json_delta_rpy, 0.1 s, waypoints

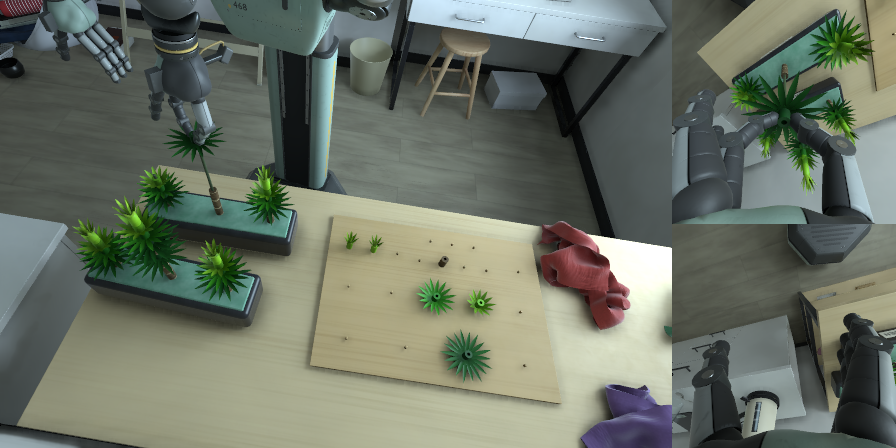R 371 -319 252, 0 0 -100, 0 100 0, 126, tips 0 -75 145, 23 74 147, 0 74 147, -23 74 147. L 541 52 324, 10 -4 -99, 41 91 1, 10, tips 0 15 145, 23 -82 144, 0 -13 146, -23 -81 144. Base. Camera 941 411 805, -54 -11 -84, -31 95 8

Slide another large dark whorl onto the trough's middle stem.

{"right": {"position": {"x": 0.0, "y": 0.7, "z": -0.2}, "rotation": {"roll": -0.1, "pitch": 0.2, "yaw": 0.0}, "thumb": {"thumb_x": 0.0, "thumb_y": 0.1, "thumb_z": 0.0}, "index": {"index_x": 0.0, "index_y": -0.1, "index_z": 0.0}, "middle": {"middle_x": 0.0, "middle_y": -0.1, "middle_z": 0.0}, "ring": {"ring_x": 0.0, "ring_y": -0.1, "ring_z": 0.0}}, "left": {"position": {"x": 0.7, "y": -1.8, "z": -6.0}, "rotation": {"roll": -0.2, "pitch": -0.8, "yaw": 0.0}, "grip": 0.00, "thumb": {"thumb_x": 0.0, "thumb_y": -8.4, "thumb_z": -3.5}, "index": {"index_x": 0.0, "index_y": 0.3, "index_z": 0.2}, "middle": {"middle_x": 0.0, "middle_y": 12.4, "middle_z": -5.4}, "ring": {"ring_x": 0.0, "ring_y": 0.4, "ring_z": 0.2}}, "base": {"forward": -0.2, "left": 0.0, "turn_left": 0.0}}
